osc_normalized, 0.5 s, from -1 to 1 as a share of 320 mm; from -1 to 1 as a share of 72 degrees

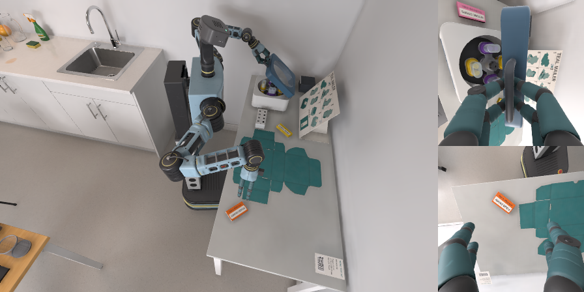R 217 -471 272, 0 0 -100, 34 94 0, 112, tips 19 -66 131, 19 66 131, -19 66 131, -19 -66 131. L 434 421 307, 67 -17 -73, 70 -19 69, 0, tips 18 3 129, 19 -5 130, -19 -4 130, -19 5 130. Base. Camera 92 -909 1094, 0 61 -79, 100 -2 -1

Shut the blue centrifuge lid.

[0.000, 0.000, 0.000, 0.000, 0.000, 0.000, -1.00, 0.000, 0.000, 0.000, 0.000, 0.000, 0.000, 0.000, 0.000, 0.000, 0.000, 0.000, 0.000, -0.157, 0.039, -0.316, -0.006, -0.018, -0.001, 1.00, 0.001, 0.024, 0.036, 0.000, -0.020, 0.056, 0.000, -0.019, 0.056, 0.000, 0.018, 0.059, 0.000, 0.000, 0.000]
